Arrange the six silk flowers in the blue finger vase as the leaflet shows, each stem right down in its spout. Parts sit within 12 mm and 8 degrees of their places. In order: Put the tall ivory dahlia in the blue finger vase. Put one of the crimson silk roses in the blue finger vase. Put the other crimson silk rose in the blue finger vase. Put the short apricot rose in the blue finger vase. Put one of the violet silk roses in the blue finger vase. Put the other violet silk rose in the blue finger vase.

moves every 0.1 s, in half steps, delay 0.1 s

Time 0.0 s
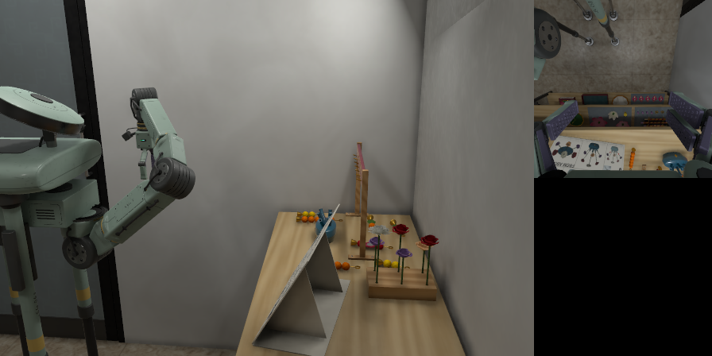C516 R405612647500600500514500599120e436595575

hold
R500494500
R500482500e500482500
R500466500e500464500
R500454500e500454500
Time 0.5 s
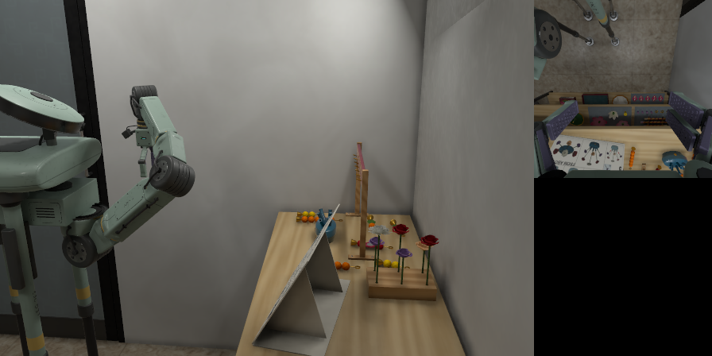C516 R405609647500600500514500599120e436593575

R500448500e498454501
R500452500e498456501
R500460500e500460500
R500462500e500460500
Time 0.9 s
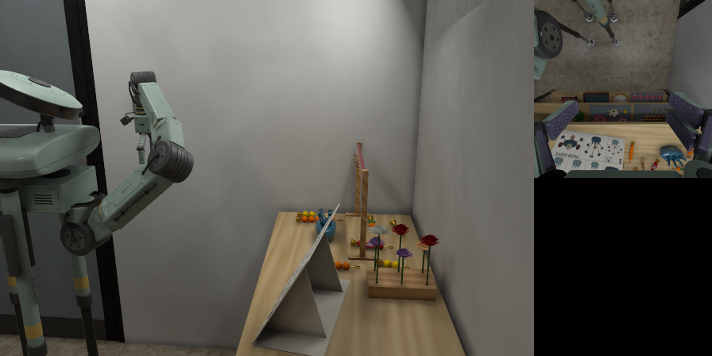C516 R405598647500600500514500599120e435583575

R500466500e502462499
R500476500e505468497
hold
hold
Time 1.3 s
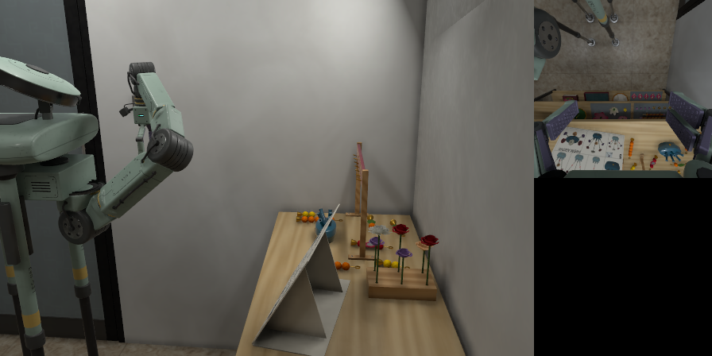C516 R405592647500600500514500599120e436575575

hold
hold
hold
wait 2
R495498503501504502500
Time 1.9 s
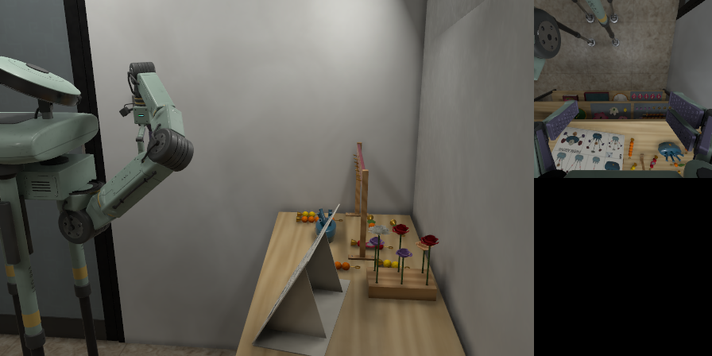C516 R405592647500600500514500599120e436575575

R493498504505506505500
R490498506506508508500
R487498509507512512500
R484496513509516515500e494500484
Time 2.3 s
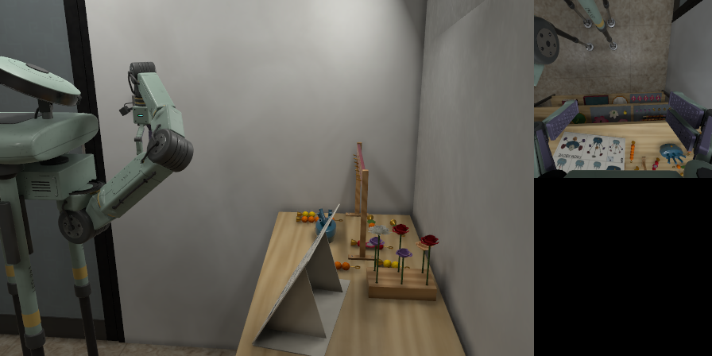C516 R403592648497600503518498598120e436575574

R482494514510518517500e493498480
R480492515512520519500e495500480
R477488519513524522500e497504481
R476484521514528526500e494504476
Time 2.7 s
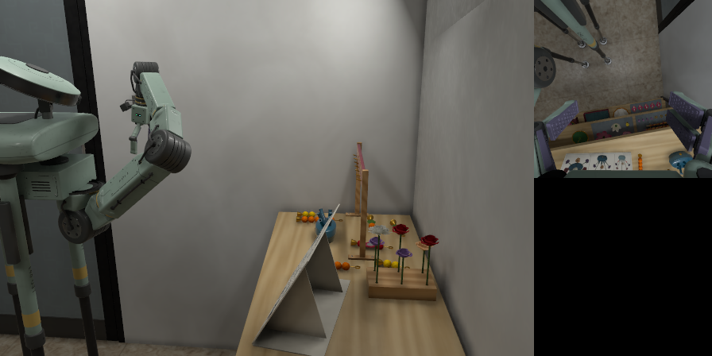C516 R399590652484598513534494594120e435575569

R474478522513530530500e492504473
R473472524515532533500e493504471
R474464529515536537500e491504469
R476456531515540541500e490504467
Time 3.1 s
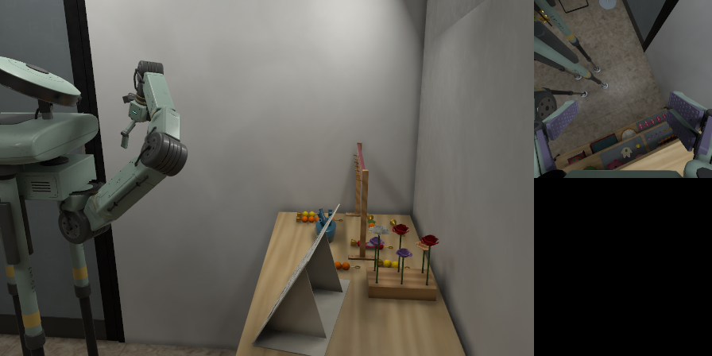C516 R394586656469592526554494584120e433576565

R480448532515542545500e488506466
R482440532514544551500e485508461
R484440529511546556500
R483446527504546559500
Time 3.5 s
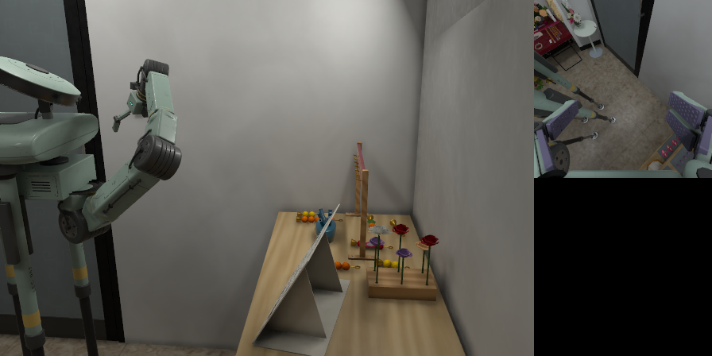C516 R389575663453575547577509563120e430576558

R480458522495542561500
R479468519488538563500e492510473
R481472518486538564500e496514476
R485472517483538568500e494514474
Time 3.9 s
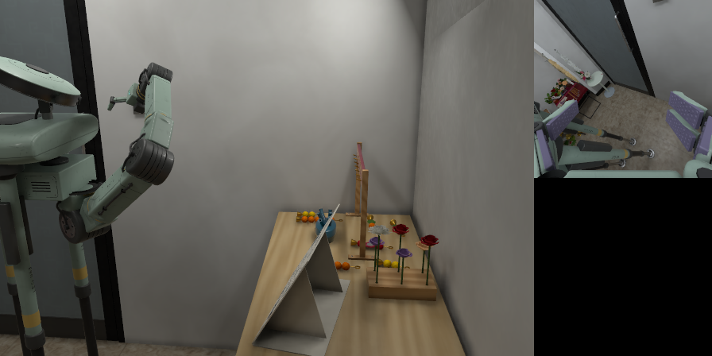C516 R385565668442553562581547535120e427577551

R490470516480536573500e490512473
R498468518478536579500e488510472
R506470518478536581500e488512472
R513470516475534582500e488512472
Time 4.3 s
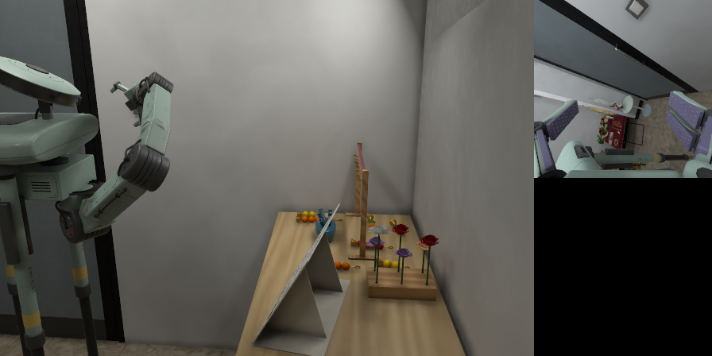C516 R383558673439527574542591502120e424580544

R523472516474532588500e486512472
R531474516475532591500e485512471
R539478516476532595500e483512471
R548484512478530597500e483512471
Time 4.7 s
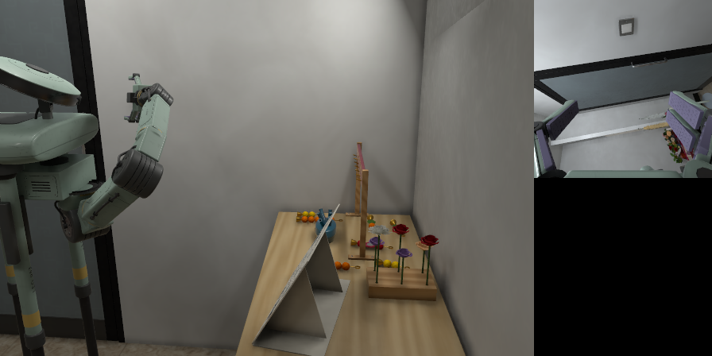C516 R387553676447507584483597482120e422582540

R559492511479528602500e481512470
R566500506480528604500e480512472
R574510502481528609500e478512472
R567510494486524612500
